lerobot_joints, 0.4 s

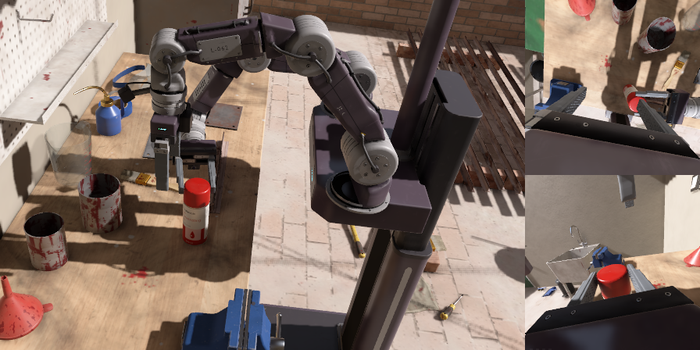R joints -10 73 78 83 84 -151, 431 138 1047, -22 96 -16, 97 23 0, 64. L joints 8 30 75 0 76 -8, 479 245 1179, 0 0 -100, 0 -100 0, 110. Torso joints 771. Camera 304 1121 1846, -2 -80 -60, -99 -6 11
{"right_j1.pos": -9.8, "right_j2.pos": 72.5, "right_j3.pos": 78.2, "right_j4.pos": 82.7, "right_j5.pos": 83.5, "right_j6.pos": -150.8, "right_grip.pos": 58, "left_j1.pos": 7.7, "left_j2.pos": 29.7, "left_j3.pos": 74.5, "left_j4.pos": 0.0, "left_j5.pos": 75.8, "left_j6.pos": -7.8, "left_grip.pos": 100, "t1.pos": 771.3}

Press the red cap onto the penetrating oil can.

{"right_j1.pos": -9.8, "right_j2.pos": 70.5, "right_j3.pos": 80.1, "right_j4.pos": 82.2, "right_j5.pos": 82.7, "right_j6.pos": -150.7, "right_grip.pos": 49, "left_j1.pos": 7.8, "left_j2.pos": 29.4, "left_j3.pos": 74.9, "left_j4.pos": 0.0, "left_j5.pos": 75.8, "left_j6.pos": -7.8, "left_grip.pos": 100, "t1.pos": 771.3}
